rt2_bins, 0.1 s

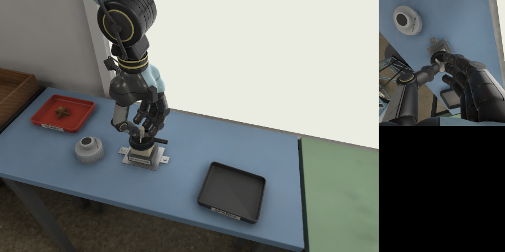R 514 -188 120, 0 1 -100, 62 -78 0, 11, tips 0 -18 175, 30 11 177, 0 16 178, -30 12 177. Camera 39 -234 605, 69 -11 -72, -11 -99 5

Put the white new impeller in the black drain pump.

0 128 129 126 128 128 128 255 128 128 128 128 128 128 128 128 128 128 128 128
